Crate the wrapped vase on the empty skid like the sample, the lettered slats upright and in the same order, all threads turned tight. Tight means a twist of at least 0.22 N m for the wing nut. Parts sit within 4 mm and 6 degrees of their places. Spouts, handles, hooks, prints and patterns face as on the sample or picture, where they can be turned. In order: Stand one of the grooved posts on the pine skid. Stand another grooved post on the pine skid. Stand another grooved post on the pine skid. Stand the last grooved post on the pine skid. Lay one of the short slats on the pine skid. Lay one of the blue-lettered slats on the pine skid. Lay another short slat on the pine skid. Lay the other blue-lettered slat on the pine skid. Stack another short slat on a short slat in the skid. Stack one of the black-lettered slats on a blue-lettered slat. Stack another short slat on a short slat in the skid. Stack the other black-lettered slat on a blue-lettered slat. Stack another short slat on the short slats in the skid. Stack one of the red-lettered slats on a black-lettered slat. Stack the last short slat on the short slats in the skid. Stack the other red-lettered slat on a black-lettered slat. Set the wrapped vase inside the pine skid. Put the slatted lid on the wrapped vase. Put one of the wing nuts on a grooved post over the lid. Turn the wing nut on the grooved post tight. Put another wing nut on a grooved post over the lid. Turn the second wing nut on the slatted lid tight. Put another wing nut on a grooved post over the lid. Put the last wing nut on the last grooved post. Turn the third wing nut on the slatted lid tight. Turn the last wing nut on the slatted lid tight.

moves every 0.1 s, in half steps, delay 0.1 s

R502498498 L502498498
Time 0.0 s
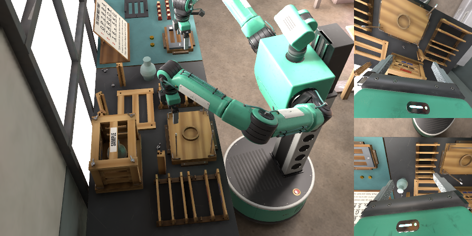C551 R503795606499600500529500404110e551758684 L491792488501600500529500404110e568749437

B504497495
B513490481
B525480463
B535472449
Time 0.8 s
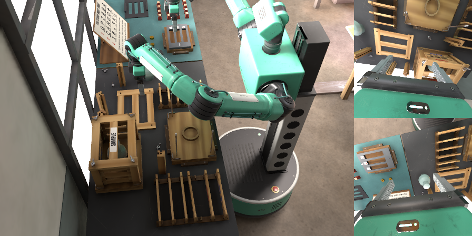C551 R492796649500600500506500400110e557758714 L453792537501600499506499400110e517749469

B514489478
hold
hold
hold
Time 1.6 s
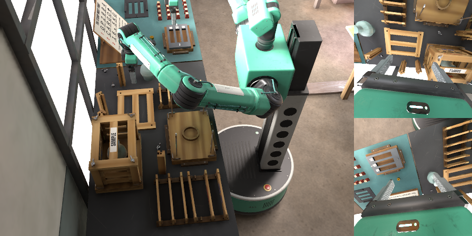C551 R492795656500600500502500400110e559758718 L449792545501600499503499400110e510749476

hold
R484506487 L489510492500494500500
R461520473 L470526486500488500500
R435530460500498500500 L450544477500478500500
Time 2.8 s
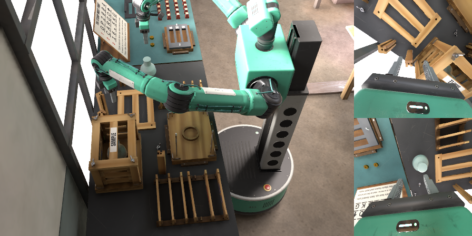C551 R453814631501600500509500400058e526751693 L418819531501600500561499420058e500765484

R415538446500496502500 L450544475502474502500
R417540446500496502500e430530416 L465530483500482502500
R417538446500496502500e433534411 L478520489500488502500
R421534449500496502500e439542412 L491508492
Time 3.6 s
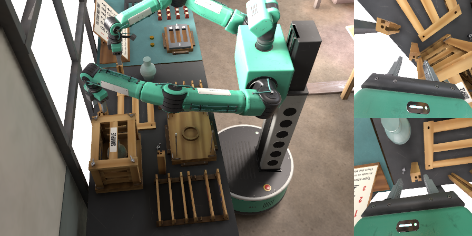C551 R419830610501600500514500401058e499765658 L406829526500600501575501434058e495775494

hold
hold
hold
hold
hold
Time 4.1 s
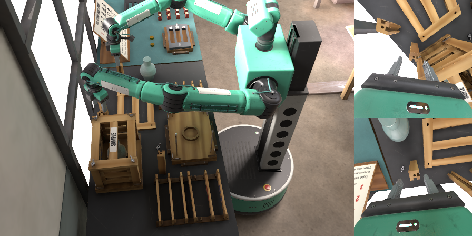C551 R418830610500600500514500401058e498765658 L406829526500600500575501434058e495775494

R504496501
L506498501
R504496501
L504496499
hold
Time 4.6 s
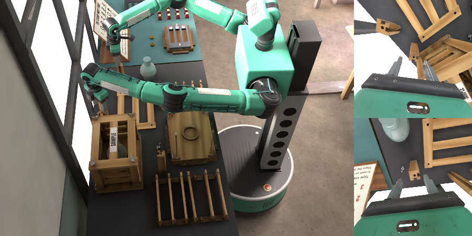C551 R418830610500600500514500401058e498765658 L406828526500600500575501434058e495775494

hold
hold
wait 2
R505516495 L507518497498500498500
R508536489 L507540495
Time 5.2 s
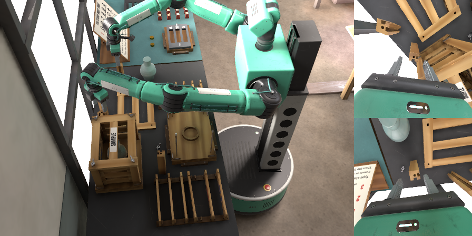C551 R419831609500600500514500401058e498766658 L407830526500600500575500434058e495776494

R506552493 L505556497e493528503
R502556498 L505560497e491528504
R502546500 L504546499
R504530501 L504530499
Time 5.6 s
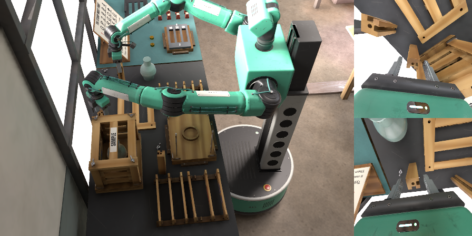C551 R419842609500600500514500401058e497770658 L407841526501600500575499434058e494779492

R504514499 L504512499
L504502499
hold
R502496500500500502460 L504498499500500500460
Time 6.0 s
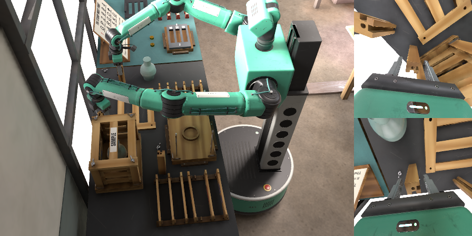C551 R419845609500600500514500401058e497772659 L407844526501600500575499434058e494781492

R502498500500500502460 L502498498500500500460
R502498500500500500460 L502498498500500500460
R502498498500500500468 L504498501500500500490
L504498501500500500490
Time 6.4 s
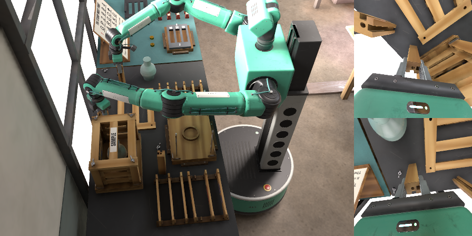C551 R419845609499600500514500401031e497772659 L407844525501600500575499434031e494782492

L504498501500500500490
R504498501
hold
hold
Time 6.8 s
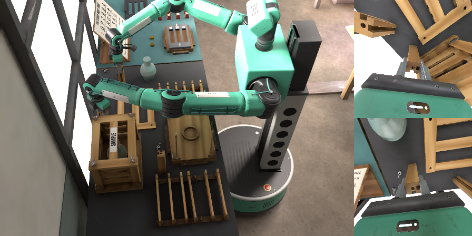C551 R419845609499600500514500401031e497772659 L407844526501600500575499434031e494782492

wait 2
R505480497 L508478500500506500500
R514462493 L518460502500514500500
R539450479 L546448505500534502500
R566448467e516456510 L573448511500556500500e525454438
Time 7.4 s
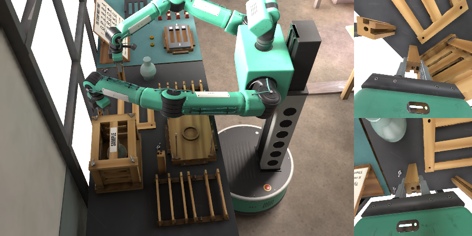C551 R421840607499600500514500401031e498767661 L409839526501600499569499428031e496776486

R580448457 L583450513500568500500e527456440
R585452454500500498500 L581458515500572498500e525470450
R585458454 L575466513500572498500e521480457
R583460454 L569470512500570498500e520484461
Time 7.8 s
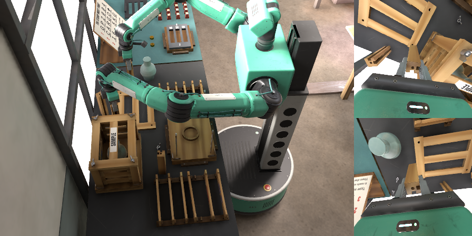C551 R438829598499600500514500401031e504756664 L426829529500600499525499403031e502767473

R585458454500502500500 L567468512500570500500e519486465
R587456455 L567468512500572500500e516490471
R587456455 L565470511500572498500e515492475
R585458454498500498500 L562470507500570498500e515494475
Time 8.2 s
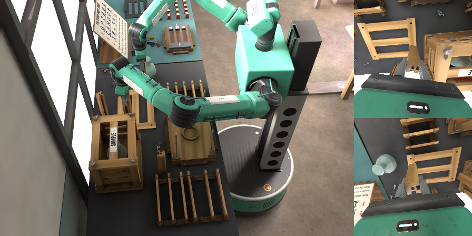C551 R457821588499600501513501401031e509747664 L440822532500600500470499404031e507764465

R585460454 L561472502500570500500e516496473
R587458453500502498500 L560470498500572500500e516496473
R587456453 L559468492498570500500e518496471
R587456455 L558468487500570500500e519500469
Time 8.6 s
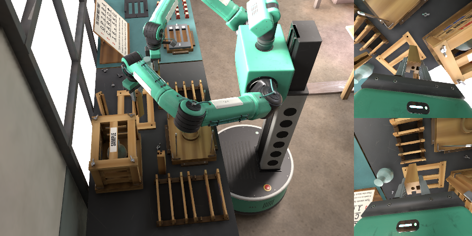C551 R475812578500600501512501401031e514738660 L453816532500600500425500434031e512762458

R585458456 L555470483500570500500e521502468
R585458454 L552470476498572500500e521504468
R585458454498502500500 L549468471498572500500e523504466
R587458455 L548468467500570498500e526504464
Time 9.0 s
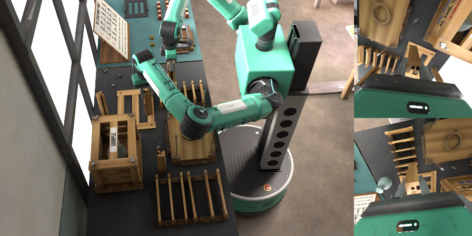C551 R494803568500600501512501401031e520730655 L465810527499600500402499482031e518763449

R587458455 L547470463500570498500e526510463
R585458454 L543470460500570500500e528510461
R578462459 L540470455498572500500e530510461
R568468465 L541470451498572500500e532512462
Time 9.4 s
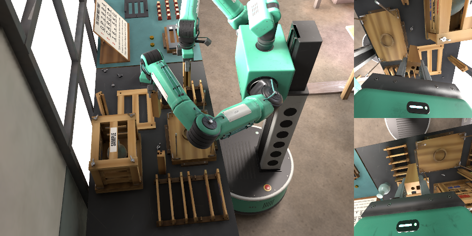C551 R510795559499600500511500401031e524724649 L473804520500600501404500529031e523764442

R552474476 L541470449500570500500e537514461
R536482485 L542468447500570500500e539514461
R518490493 L542464443498572500500e538514463
L545464442498572500500e549504461
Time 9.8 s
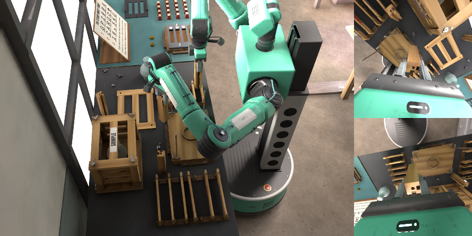C551 R522790552499600500512500401031e529719644 L483797506500600500438500578031e534767431

L547466442498566500500e557496461
L544466444498558500500e556494467
L536472456500542500500e548492475
L525480470500528500500e532496484
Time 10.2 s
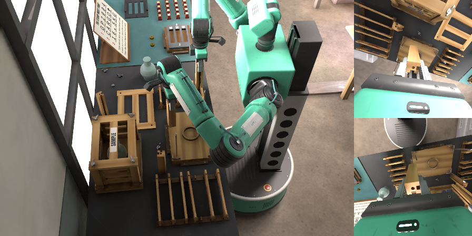C551 R522790552500600500512500401031e529719644 L492790493500600500480500598031e546766423

L513488486498514500500
hold
hold
hold
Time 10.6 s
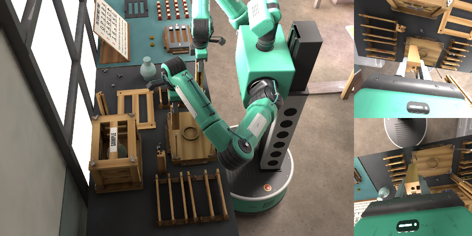C551 R522790552500600500512500401031e528719644 L494788490500600500489500599031e548766423

hold
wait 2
L501498504
hold
hold
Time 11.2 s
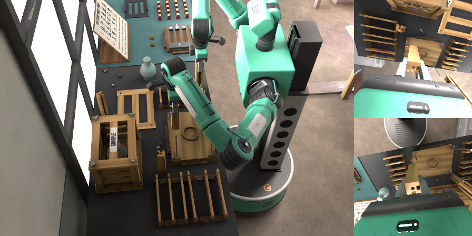C551 R522790552500600500512500401031e529719644 L494788490500600500489500599031e548766423

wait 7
R503500505
hold
hold
hold
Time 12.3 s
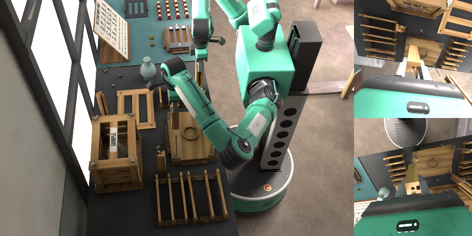C551 R522790553500600500512500401031e528719644 L494788490500600500489500599031e548766423

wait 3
R516498491 L505498487
R530498482502502500500 L506498473
R537502477 L507502467502500498500
R533506480 L506508471
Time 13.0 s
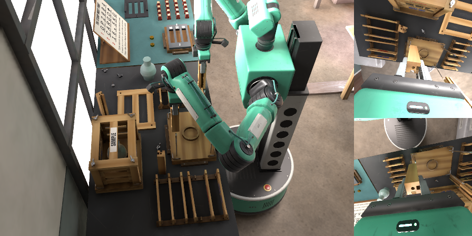C551 R526790550500600501511501401031e529718641 L494788486500600500489500599031e549767421

R520510490 L503510486
R508512502 L502510500
R501512504e499500496 L501510504
R502510502 L502508502
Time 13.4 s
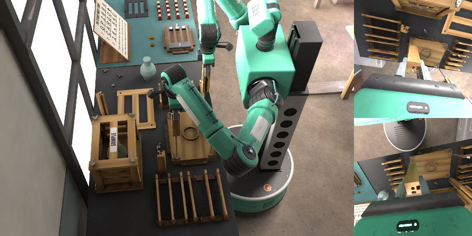C551 R529793548500600501511501401031e530718638 L495791483501600501489499599031e552770419

R504506501 L504504501
hold
hold
hold
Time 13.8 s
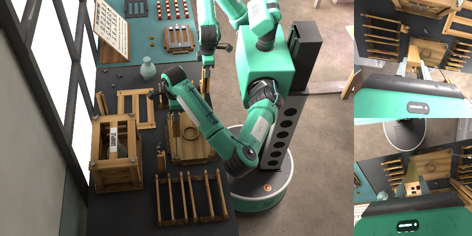C551 R530794547499600501511501401031e530718638 L495792483501600501489499599031e552771419

hold
R504518503 L502516502
R504538503 L502538502
R502558502e483512482 L502558502e510520490
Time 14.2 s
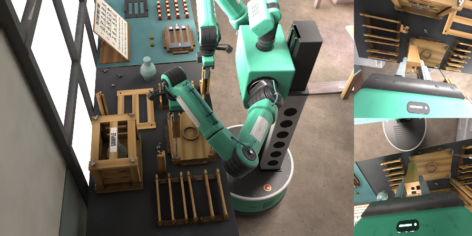C551 R530796547499600501511501401032e529718637 L495796483501600501489500599031e552773418

R502586502e479516475 L502570500e513524488
R500604502 L500578500e508530489
R500608502 L498578500e506530491
R502580502 L502574502e506526493
